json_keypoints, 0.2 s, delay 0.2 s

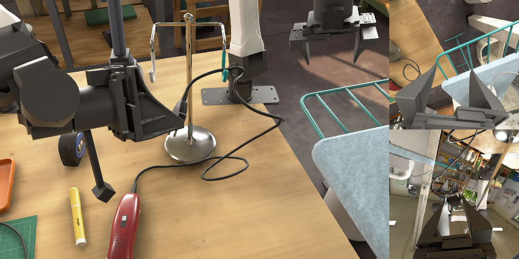R 366 129 926, -41 89 -19, -75 -45 -49, 34. L 226 423 941, 22 17 -96, 33 91 24, 75. Camera 737 144 1288, -70 4 -71, 6 100 0
{"right": {"points": [414.7, 22.5, 949.1, 385.7, 141.6, 939.3, 345.4, 117.4, 912.8]}, "left": {"points": [200.0, 401.8, 1056.2, 241.3, 466.1, 952.2, 210.3, 379.2, 929.6]}}

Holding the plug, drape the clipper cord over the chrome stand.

{"right": {"points": [413.6, 33.2, 910.5, 382.6, 150.7, 894.0, 346.0, 126.7, 868.7]}, "left": {"points": [199.8, 401.9, 1056.2, 241.3, 466.1, 952.2, 210.2, 379.2, 929.6]}}
